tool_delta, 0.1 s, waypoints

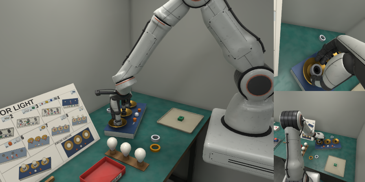R -109 527 923, -1 100 0, -23 0 97, 46, tips 21 31 177, 34 98 178, 9 99 177, -14 58 85, -31 57 78. Base. Camera 594, 0 37 93, 100 1 0

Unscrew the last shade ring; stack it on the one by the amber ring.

R500500501499498591501t500501500i500502500m500500500r500500506l500499506 B500500500
